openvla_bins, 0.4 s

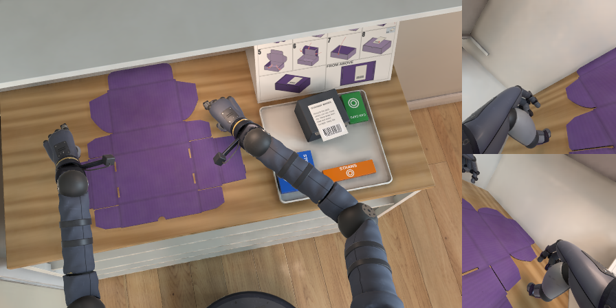R -51 -108 1358, -25 -2 97, -55 -82 -16, 31, tips 15 15 125, 15 78 126, 6 44 74, -10 41 66, -22 39 60. L -450 -36 1331, -19 -6 98, 40 91 13, 31, tips 15 -15 124, 15 -78 125, 6 -44 75, -10 -40 66, -22 -39 60. Base. Camera 2115, 1 -32 -95

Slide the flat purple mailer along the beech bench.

128 135 153 128 128 128 82 128 128 128 128 128 128 128 128 128 128 128 128 128 128 128 128 136 153 128 128 128 81 128 128 128 128 128 128 128 128 128 128 128 128 128 128 128 128 128 128
